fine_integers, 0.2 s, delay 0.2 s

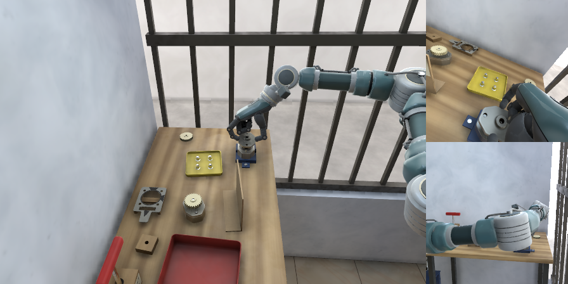R 261 -608 57, 13 30 -95, 93 -36 2, 29, tips 17 17 107, 16 77 108, 7 45 63, -10 43 57, -22 42 52. Base. Camera 554 82 621, -21 -77 -60, -96 28 -3
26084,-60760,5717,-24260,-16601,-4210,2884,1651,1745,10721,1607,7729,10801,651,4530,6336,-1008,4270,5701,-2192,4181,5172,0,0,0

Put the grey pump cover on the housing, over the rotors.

26035,-60704,4777,-24243,-16591,-4217,1345,1645,2529,10507,1724,6834,10559,651,4517,6390,-1000,4261,5719,-2164,4182,5175,-1,-25,-1
